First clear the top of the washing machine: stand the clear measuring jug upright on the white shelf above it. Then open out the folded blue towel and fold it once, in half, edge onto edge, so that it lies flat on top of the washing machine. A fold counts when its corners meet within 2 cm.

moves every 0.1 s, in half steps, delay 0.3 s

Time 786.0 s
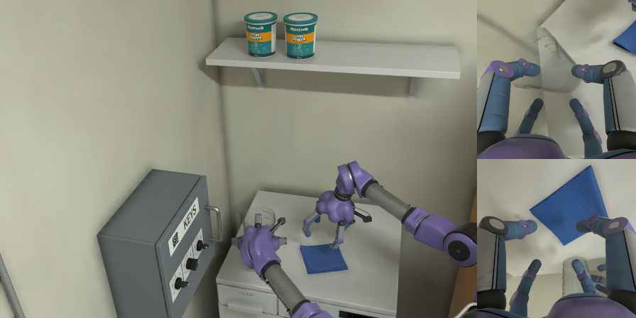C531 R559785599473595515407478470100t500440679i560500679m500560679r440500679 L501783591502552585600500497079t500548679i551500679m500449679r449500679

Lt500494500i499500500m500507500r512500500
Lt500497500i503500500m500506500r506500500
Lt500498499i498500499m500502499r501500499
Lt500495498i491500498m500506498r504500498
Lt500492496i485500495m500511495r509500495
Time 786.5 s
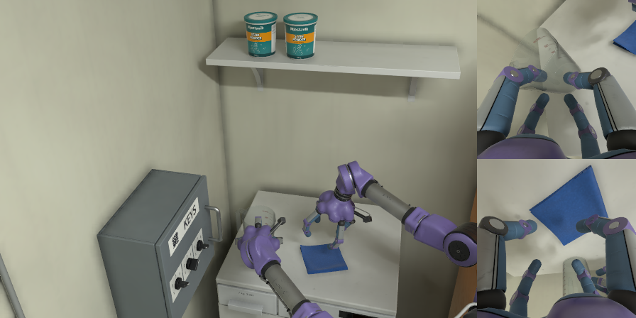C531 R559785599473595515407478470100t500440679i560500679m500560679r440500679 L501783591502552585600500497043t500530679i536500679m500467679r466500679

Lt500490496i483500494m500514494r514500494
Lm500512494
hold
Lt500497499i490500496m502505498
Lt500499500i493500497m502501500r498500501
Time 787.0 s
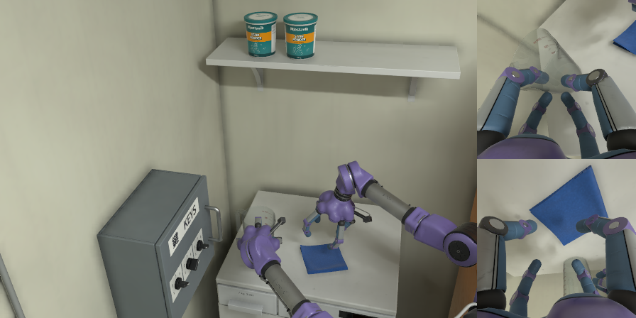C531 R559785599473595515407478470100t500440679i560500679m500560679r440500679 L501783590502552585600501497028t500523676i531500677m499476676r477500675

Lt500501501i496499499m502498502r495500503
Lt500503502i498499500m502496503r493500504
Lt500504502i499499500m502495503r494500503
Lt500504502i499500500m502494503r495500502
Lt500503501i499500500r496500501
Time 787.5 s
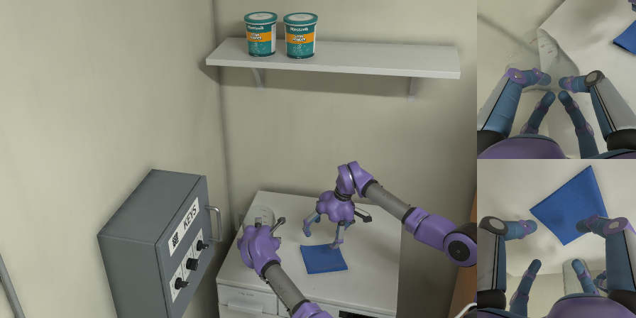C531 R559785599473595515407478470100t500440679i560500679m500560679r440500679 L501783590502553585600501497019t500519675i528500677m498481674r480500674

Lt500502501i500500501m502496502r497500501
Lr497500501
Lt500501501m501497501
Lt500504501i498500500m501496502r498500502
Lt500504501i497500500
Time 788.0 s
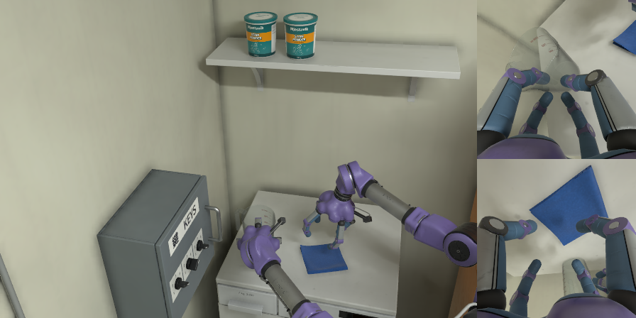C531 R559785599473595515407478470100t500440679i560500679m500560679r440500679 L501783590502553585600500497030t500524678i531500679m499475677r473500677

hold
Li496500499m500498501
hold
hold
L500488500
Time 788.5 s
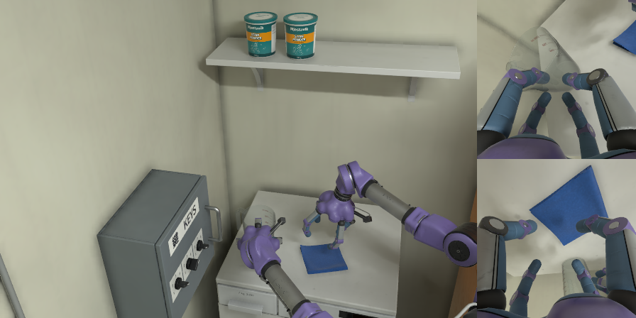C531 R559785599473595515407478470100t500440679i560500679m500560679r440500679 L501783590502552585600500497038t500528679i530500679m500471679r471500679

L500476500i497500499
L498466501i497500499m501500500
L500466500m501501499
L500464500
L500468500
L500480500t500500499m502501500
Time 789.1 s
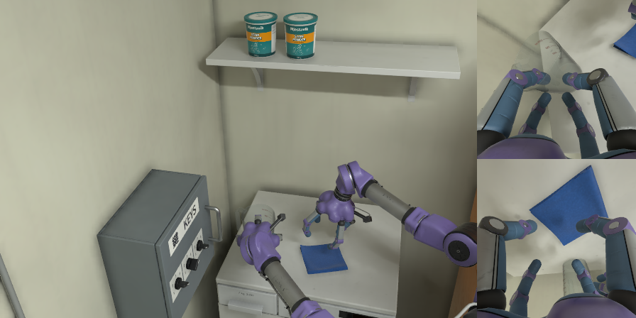C531 R559785599473595515407478470100t500440679i560500679m500560679r440500679 L501778590502553585600500497039t500529679i528500679m499470679r471500679

hold
Lm502502500
Li499500499
hold
L500496500t500499500m503502499
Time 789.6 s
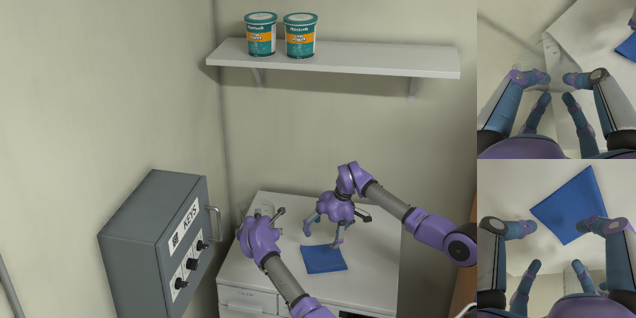C531 R559785599473595515407478470100t500440679i560500679m500560679r440500679 L501773590502553585600500497039t500529679i528500679m499471679r471500679

L499484498
L497466495
L500450491
L504436491502502499500
L510424493t500498500
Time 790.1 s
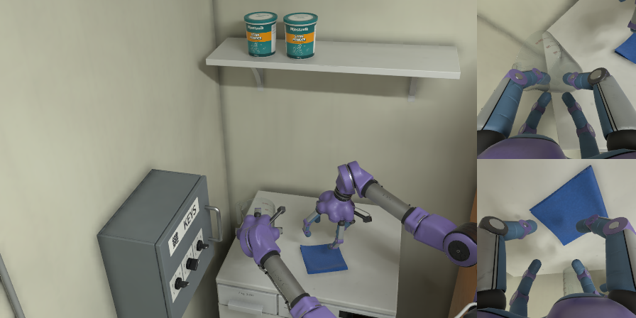C531 R559785599473595515407478470100t500440679i560500679m500560679r440500679 L501771590502553585600500497039t500529679i529500679m500471679r471500679

L517414493500504500500
L529406496500506500500
L538398498500506500500
L541392501497506499500i498501499
L543390500497506499500
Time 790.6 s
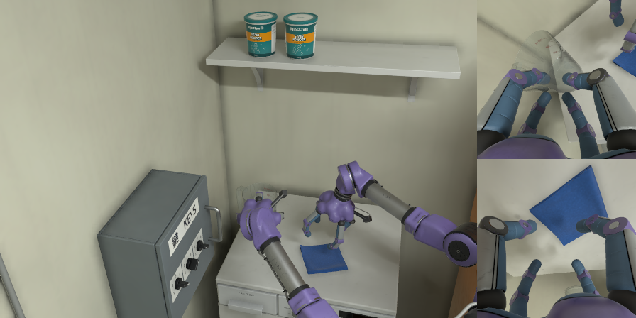C531 R559785599473595515407478470100t500440679i560500679m500560679r440500679 L505750588504553585600500495038t500529679i529500679m500471679r471500679

L543390500500508500500
L545392499500508500500i498500499m501501500
L545392499500506500500
L548392497500506500500
L550394496500506500500t500500499
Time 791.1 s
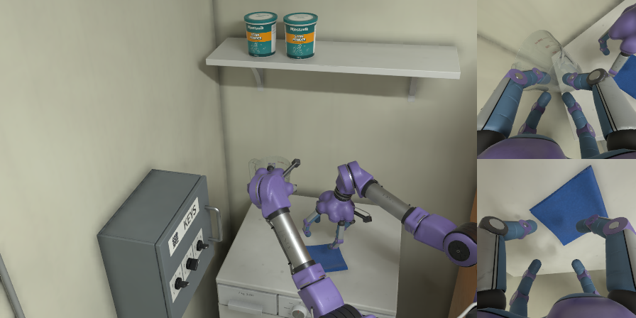C531 R559785599473595515407478470100t500440679i560500679m500560679r440500679 L515725588509554584599500490037t500528679i529501679m501472679r471500679

L550396496500506500500m501500500
L554396494i497500499
L555398493502504499500m501500500
L558400494
L558400494502504499500m500499500
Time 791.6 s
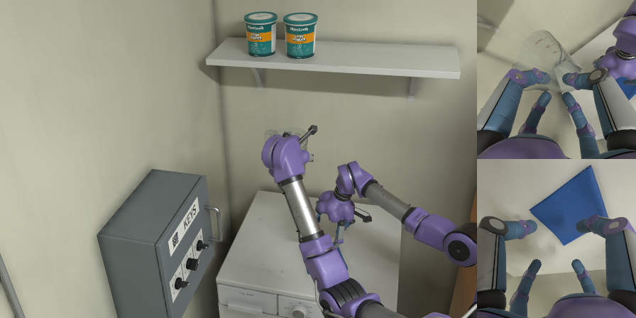C531 R559785599473595515407478470100t500440679i560500679m500560679r440500679 L528697587512554583599501485037t500529678i529500679m500472679r471500679

L560400493502504499500
L561400491
L561402491504502498500i498500499
L562402492
L562402492502504499500t500500501m502500500
